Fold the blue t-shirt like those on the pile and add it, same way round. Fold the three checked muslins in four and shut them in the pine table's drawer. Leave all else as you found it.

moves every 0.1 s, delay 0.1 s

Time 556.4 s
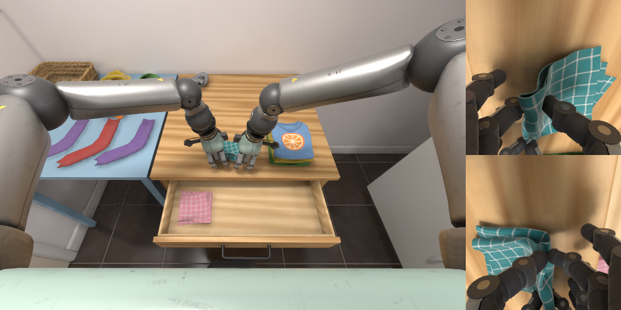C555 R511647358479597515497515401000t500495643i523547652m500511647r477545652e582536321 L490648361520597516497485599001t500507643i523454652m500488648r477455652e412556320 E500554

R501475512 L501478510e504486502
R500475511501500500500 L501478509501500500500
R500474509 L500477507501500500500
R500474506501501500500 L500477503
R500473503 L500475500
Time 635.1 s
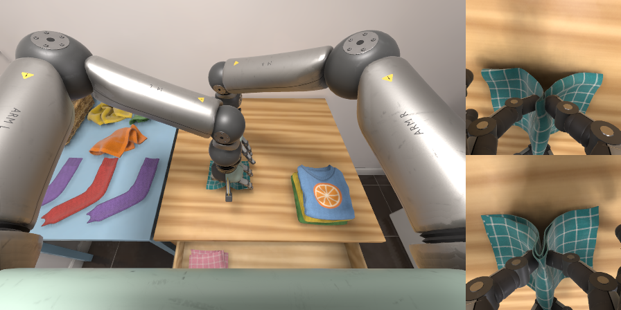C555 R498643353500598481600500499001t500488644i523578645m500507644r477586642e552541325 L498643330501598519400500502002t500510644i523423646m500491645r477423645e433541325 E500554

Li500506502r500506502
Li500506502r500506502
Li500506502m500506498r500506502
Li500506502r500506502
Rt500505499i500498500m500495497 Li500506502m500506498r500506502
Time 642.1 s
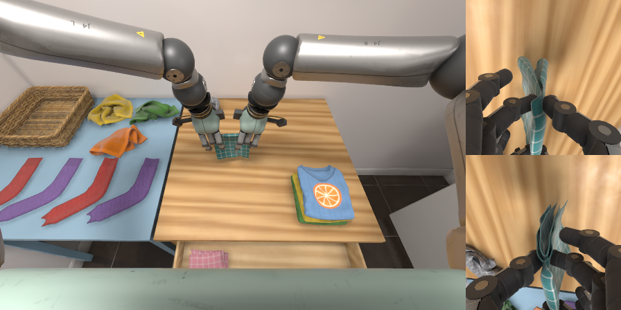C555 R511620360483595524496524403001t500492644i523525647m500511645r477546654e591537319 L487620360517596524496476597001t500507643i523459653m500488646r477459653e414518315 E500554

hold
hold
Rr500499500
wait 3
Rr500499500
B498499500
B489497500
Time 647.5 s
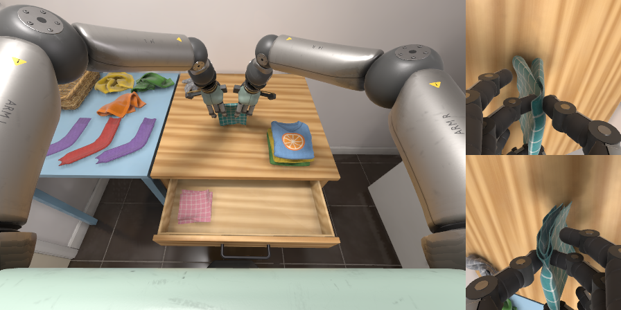C555 R512629409484589543493542410001t500492644i523525647m500511645r477545654e572546324 L488629409516589543493458590001t500507643i523459653m500488646r477459653e433533323 E500554

R500507477498500500500 L500507476498500500500
R500508476497500500500 L500507476497501500500
R500508476497500500500 L499508477497501500500
R500508477497499500500 L500509477497500500500
R500508477496499500500 L500508477496500500500
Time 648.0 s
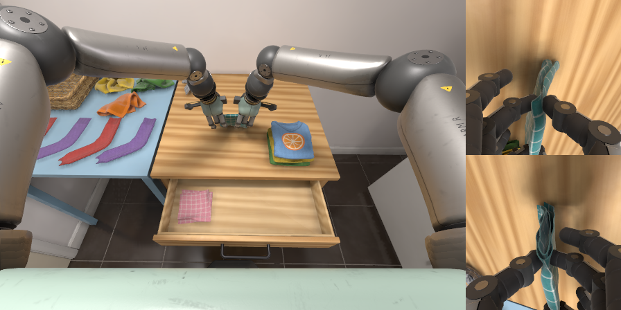C555 R512634397484591538493538408001t500492644i523525647m500511645r477545654e578547324 L488634397516591538494462592001t500507643i523459653m500488646r477459653e428533323 E500554

R500508477496500500500 L500508477496501500500
R500508477497499500500e503502500 L500508477496501500500
R500508476496499500500e504501499 L500508476496501500500e500502501
R500507477496499500500 L500507477497500500500
R500508477496499500500 L499507477497500500500
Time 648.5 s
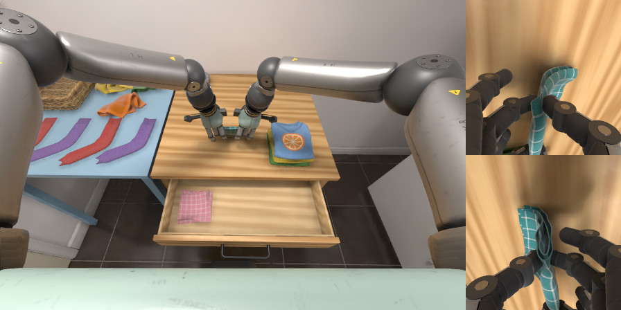C555 R512639385484593532494531405001t500492644i523525647m500511645r477545654e582549323 L488639385516594531495469595001t500507643i523459653m500488646r477459653e425533322 E500554

R500508477496499500500 L499507477496501500500
R500508477496500500500 L500508477496501500500
R500507477496500500500 L500508477496501500500
R500507477496499500500 L500508477495501500500
R500507477495499500500 L500507477495501500500
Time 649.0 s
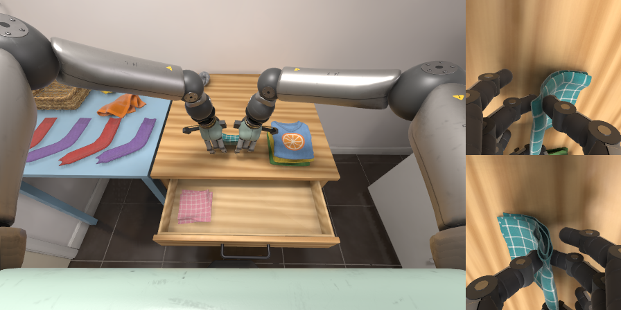C555 R512644372483595525495524403001t500492644i523525647m500511645r477545654e585551322 L488644373517595525496476597001t500507643i523459653m500488646r477459653e422534322 E500554

R500507476495499500500 L500507477495501500500
R499507477495499500500 L500507477495501500500e499502500
R500507479495499500500m500495498 L500507478495501500500e500502500
R500504487 L500504487
R500501495 L500501495
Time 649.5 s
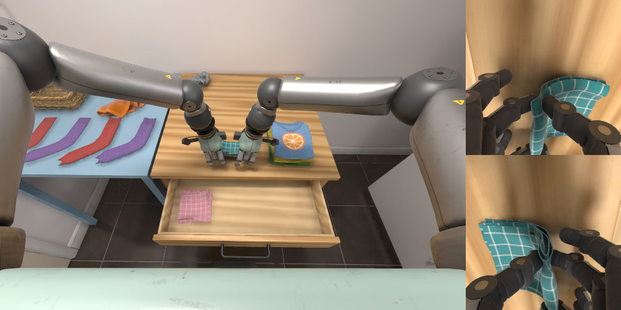C555 R512648361483597516497516401001t500492644i523525647m500511645r477545654e587553321 L488647362517597516498484599001t500507643i523459653m500488646r477459653e420535322 E500554

hold
R500499499
R500499497 L500499498
R500500492 L500500492
R501500486e503498499 L500501486
R500500482 L500501482
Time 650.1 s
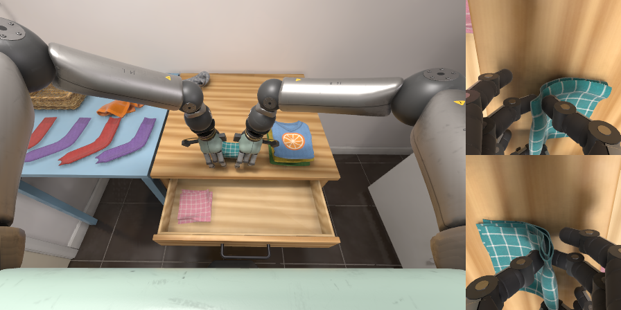C555 R512648359483597515497515401001t500493643i523525647m500512645r477545654e588554321 L488648359517597515498485599001t500507643i523459653m500488646r477459653e420535321 E500554

R500500482 L500501482
R501502482 L500501482
R501501483 L500501483
R500502483 L501502483
R500503483 L501503483m500506498
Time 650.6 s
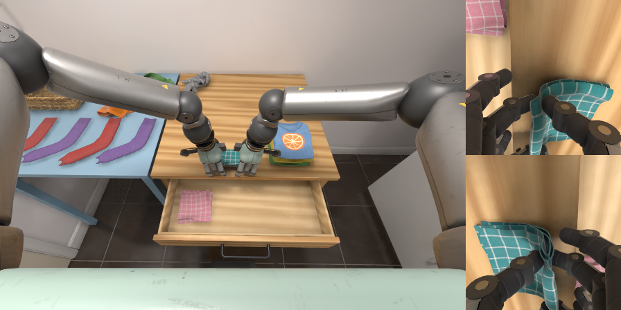C555 R512650350483597516497515401001t500493643i523525647m500512645r477545654e591554320 L488650350517597516498485599001t500507643i523459653m500488646r477459653e417536321 E500554

R500504482 L500503482
R500503483 L500503482
R500503483 L501504483
R501504483 L501504484e502503501
R501506484 L500506484e502503501
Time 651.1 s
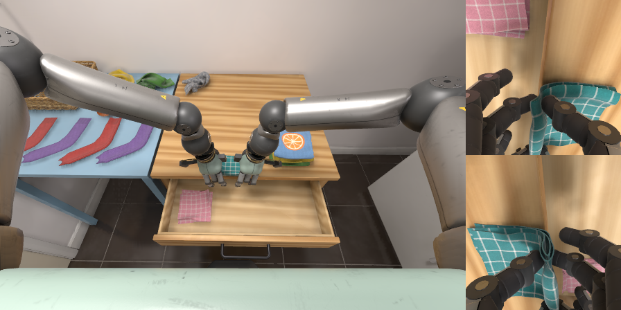C555 R512652341483597516497515401001t500493643i523525647m500512645r477545654e592556319 L488652341517597516498485599001t500507643i523459653m500488646r477459653e416538321 E500554

R500508485 L500508485e501505501
R500510486 L500510485499500500500e500507501
R500510486499500500500 L500510486
R500509486 L501509486499500500500
R500510486499500500500 L501510487e498516501
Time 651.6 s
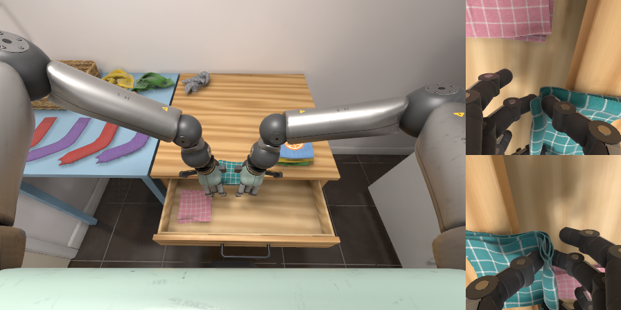C555 R512656333483597515497515401001t500493643i523525647m500512645r477545654e593559319 L488656333517597515498485599001t500507643i523459653m500488646r477459653e417540322 E500554

R500511488 L500511487499500500500e494522500
R500512489499499500500 L500512489
R500513489 L500513490499500500500
R500513490499500500500 L500513490499500500500
R500513490498500500500 L500513490498500500500
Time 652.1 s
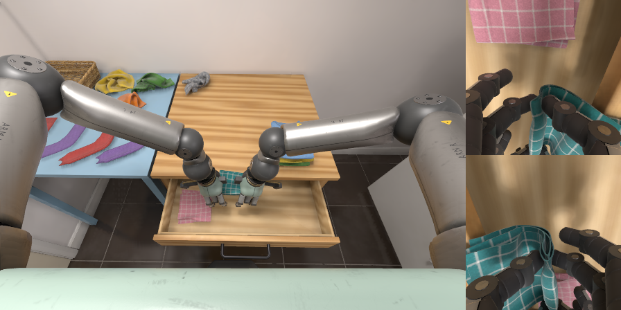C555 R512663327483598513498513401001t500493643i523525647m500512645r477545654e593565318 L489663327517598513498487599001t500507643i523459653m500488646r477459653e416549322 E500554

R500513491498500500500e498506500 L500513491
R500513491498500500500 L500514490498501500500
R500513490498499500500 L500514490498501500500
R500514489498499500500 L500513490498501499500
R500513490498500500500 L500512490498500499500e497516497
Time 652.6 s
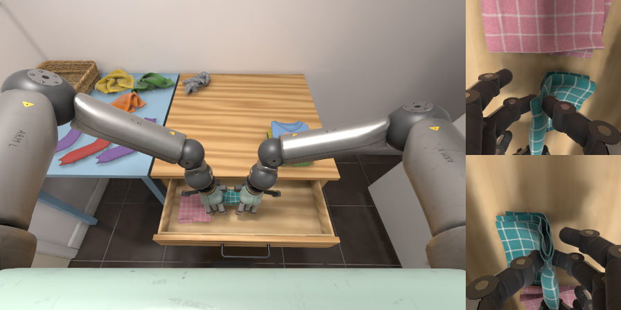C555 R512671322483598509498509400001t500493643i523525647m500512645r477545654e592569318 L488671322517598509499491600001t500507643i523459653m500488646r477459653e417555322 E500554

R500511488498500500500 L500510488498500500500e495520496
R500507487498500500500 L500508487498501500500
R500504491 L499504491
R500501496 L500500496
hold
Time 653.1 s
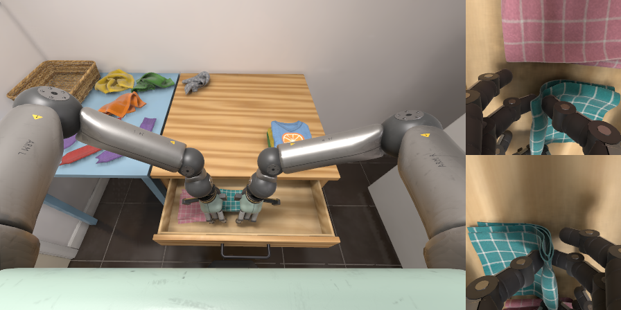C555 R512676317483598506498506400001t500493643i523525647m500512645r477545654e591573317 L488676317518598506500494600001t500507643i523459653m500488646r477459653e415562321 E500554

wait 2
Rt500494502m500504501
hold
Rm500504501
Rm500504501
Rt500499500m500504500
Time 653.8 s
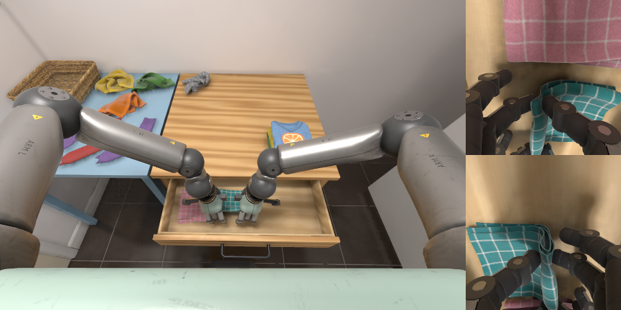C555 R512676316483598506498505400009t500488645i523525647m500515646r477545654e591573317 L488676317518598506500494600001t500507643i523459653m500488646r477459653e415562321 E500554

Rm500504500
Rm500504500
Rm500504501
Rm500504501
Rm500504500
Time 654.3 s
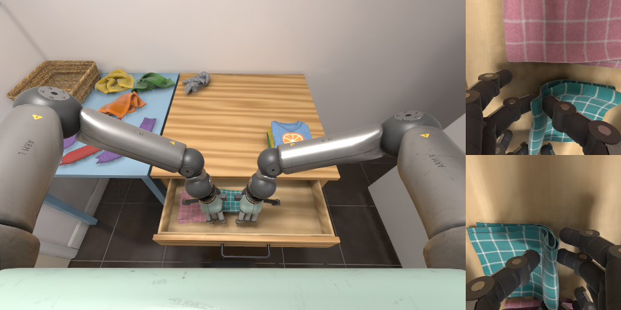C555 R512676316483598506498505400016t500487645i523525647m500521646r477545654e591573317 L488676317518598506500494600001t500507643i523459653m500488646r477459653e415562321 E500554

Rm500504500
Rm500504500
Rm500504500 Lt500503501m500497501
Rm500504500 Lt500506502m500498500
Rm500504500 Lm500498500
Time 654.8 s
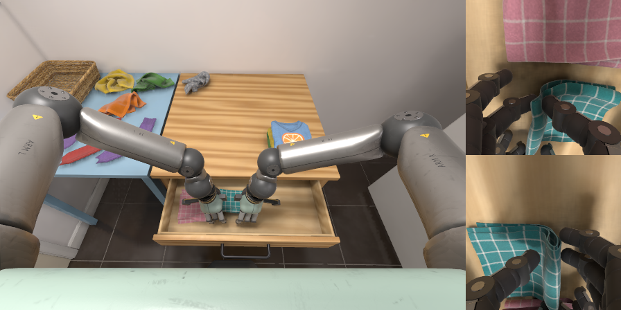C555 R512676316483598506498505400021t500487645i523525647m500526647r477545654e591573317 L488676317518598506500494600002t500507643i523459653m500488646r477459653e415562321 E500554

Rm500504500 Lm500498500
Rm500504500 Lm500498499
Rm500504500 Lt500501500m500498500
Rm500504500 Lm500497500
Lm500496500
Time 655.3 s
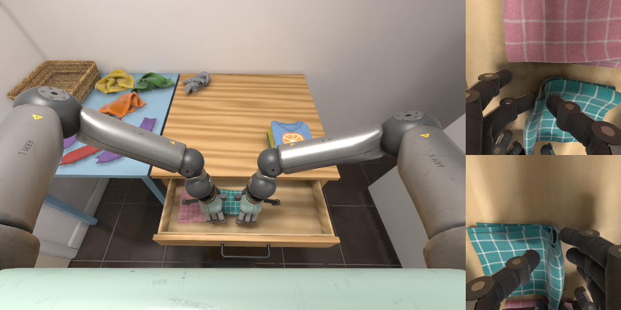C555 R512676316483598506498505400027t500487645i523525647m500532647r477545654e591573317 L488676317518598506500494600010t500512645i523459653m500485646r477459653e415562321 E500554

hold
Lm500496500
Lm500496501
Lm500496501
Lm500496501
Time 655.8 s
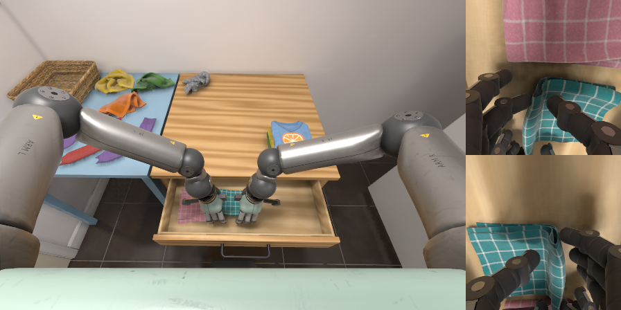C555 R512676316483598506498505400029t500487645i523525647m500534647r477545654e591573317 L488676317518598506500494600015t500513645i523459653m500480646r477459653e415562321 E500554

Lm500496500
R500497499 L500497499
R500488499 L500489499m500497500
R500480498 L500481498m500496500
R501477499 L500477499m500496500
